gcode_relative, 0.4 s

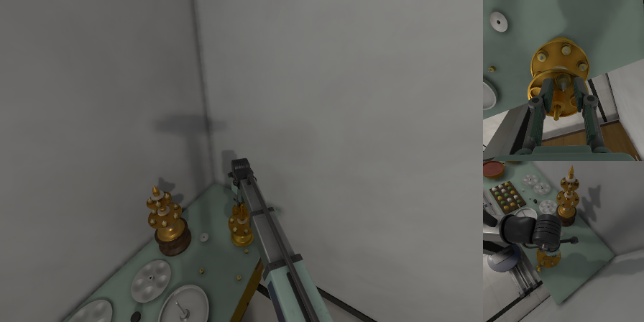R 529 530 259, 0 0 -100, 92 -38 0, 30. Base. Camera 31 216 909, 71 43 -56, 52 -85 0

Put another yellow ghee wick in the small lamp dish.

G91 G1 X-41.2 Y-23.1 Z44.7 A0.0 B0.0 C0.5 S30.4
